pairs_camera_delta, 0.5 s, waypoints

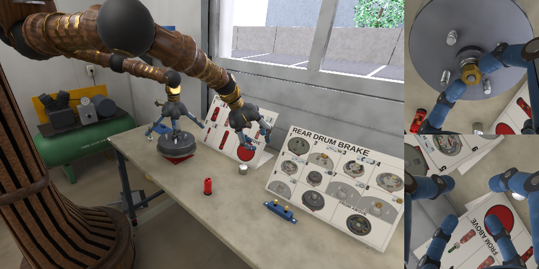R 232 20 885, 54 72 43, -63 1 77, 68, tips 0 -44 179, 44 0 178, 0 44 179, -43 0 178. L -137 -8 1111, 0 88 47, -29 -45 85, 31, tips 0 25 163, 146 0 158, 0 -25 163, -146 0 158. Base. Camera 653, 0 -88 -47

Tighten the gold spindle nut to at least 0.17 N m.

R: grip=+1 thumb thumb_x=+0 thumb_y=+1 thumb_z=+0 index index_x=+0 index_y=+0 index_z=+0 middle middle_x=+0 middle_y=+0 middle_z=+0 ring ring_x=+0 ring_y=+0 ring_z=+0 | L: position x=+0 y=+0 z=+0 rotation rx=+0.1 ry=-49.8 rz=-26.2 grip=+1 thumb thumb_x=+0 thumb_y=-1 thumb_z=+0 index index_x=-1 index_y=+0 index_z=+0 middle middle_x=+0 middle_y=+0 middle_z=+0 ring ring_x=-1 ring_y=+0 ring_z=+0 | base forward=+0 left=+0 turn_left=+0.0
